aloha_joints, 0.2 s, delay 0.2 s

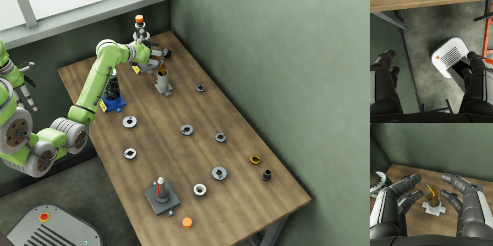R joints -7 10 36 72 138 72 -87, 748 -201 983, 83 -23 -50, -27 -96 0, 35, tips 19 -25 146, 18 25 147, -18 25 147, -18 -25 146. L joints -1 -56 84 89 71 -146 115, 362 141 899, 8 -21 -97, -64 -76 11, 126, tips 18 74 147, 18 -74 147, -18 -74 147, -18 74 147. Torso joints 674. Camera -156 -838 1934, 54 31 -79, 50 -87 0
[-0.019, -0.981, 1.473, 1.558, 1.245, -2.547, 2.010, 1.00, 0.018, 0.074, 0.147, 0.018, -0.074, 0.147, -0.018, -0.074, 0.147, -0.018, 0.074, 0.147, -0.118, 0.168, 0.621, 1.258, 2.409, 1.256, -1.521, 0.28, 0.019, -0.025, 0.146, 0.018, 0.025, 0.147, -0.018, 0.025, 0.147, -0.018, -0.025, 0.146, 0.674]

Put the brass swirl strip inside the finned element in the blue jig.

[-0.019, -0.981, 1.473, 1.558, 1.245, -2.547, 2.010, 1.00, 0.018, 0.074, 0.147, 0.018, -0.074, 0.147, -0.018, -0.074, 0.147, -0.018, 0.074, 0.147, -0.117, 0.193, 0.609, 1.235, 2.408, 1.239, -1.514, 0.20, 0.019, -0.021, 0.146, 0.018, 0.019, 0.147, -0.018, 0.020, 0.147, -0.018, -0.020, 0.146, 0.674]
